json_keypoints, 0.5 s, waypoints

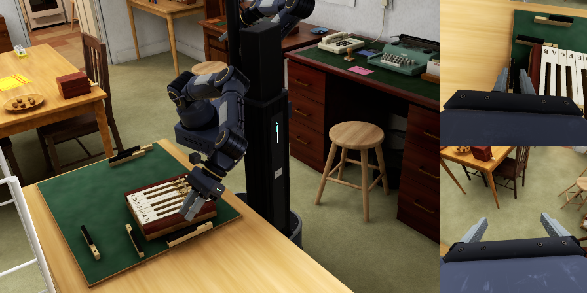R 296 -308 247, 80 14 -59, 24 -97 9, 110. L -413 656 89, 19 69 -70, 97 -26 0, 24. Base. Camera -1220 1289 844, 63 -61 -48, -73 -68 -9
{"right": {"points": [200.4, -324.9, 317.8, 280.6, -245.3, 241.3, 311.2, -371.1, 252.9]}, "left": {"points": [-435.5, 573.4, 173.1, -392.0, 650.2, 88.9, -434.6, 661.5, 88.7]}, "base": [0.0, 0.0, 0.000]}

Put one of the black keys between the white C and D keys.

{"right": {"points": [200.4, -324.8, 317.8, 280.6, -245.2, 241.2, 311.2, -371.1, 252.8]}, "left": {"points": [-437.6, 575.7, 128.6, -393.9, 652.9, 44.8, -436.5, 664.3, 44.8]}, "base": [-0.1, -0.1, 0.000]}
